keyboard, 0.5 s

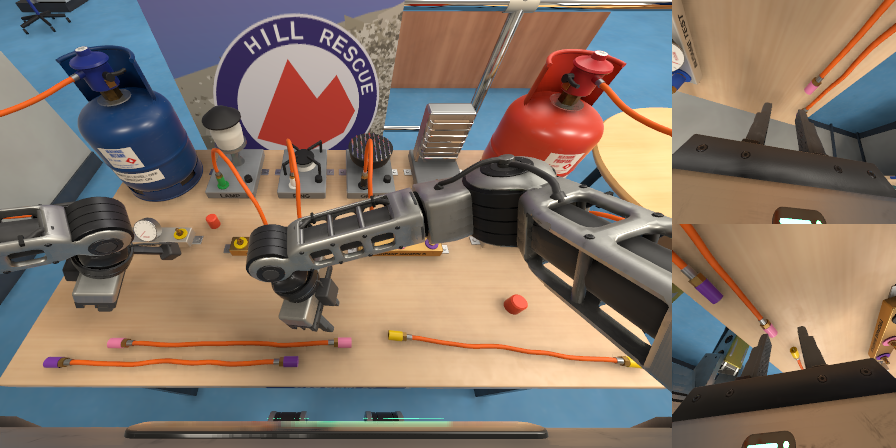R -12 514 164, 35 93 -8, 21 1 98, 38. L -404 473 185, -48 87 -10, 19 0 -98, 34. Base. Head 0 54. Camera 1324, 0 81 58, 100 0 0

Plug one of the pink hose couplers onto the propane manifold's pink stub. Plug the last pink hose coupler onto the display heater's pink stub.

R> d17 f10 s33 k1 q12 l15 L> a10 f46 s54 k2 e11 j16
